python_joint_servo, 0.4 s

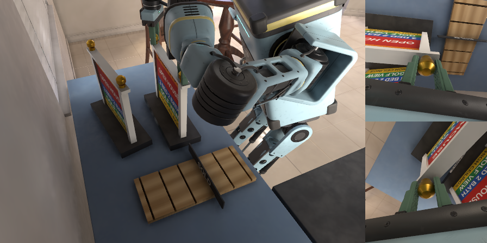R joints 141 29 -108 104 -64 81 86, 450 -112 305, 0 2 -100, 31 95 2, 29. L joints 126 41 -85 124 109 -97 -83, 360 151 305, -1 1 -100, -21 98 1, 29. Torso joints 457. Base. Camera 407 818 761, -5 -71 -70, -100 7 0
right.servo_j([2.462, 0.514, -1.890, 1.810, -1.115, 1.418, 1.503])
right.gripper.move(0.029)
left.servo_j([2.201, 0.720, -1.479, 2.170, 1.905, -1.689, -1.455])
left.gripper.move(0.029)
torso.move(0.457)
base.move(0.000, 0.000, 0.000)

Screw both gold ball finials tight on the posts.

right.servo_j([2.553, 0.477, -2.014, 1.808, -1.041, 1.332, 2.302])
right.gripper.move(0.021)
left.servo_j([2.124, 0.716, -1.403, 2.170, 1.878, -1.741, -2.273])
left.gripper.move(0.021)
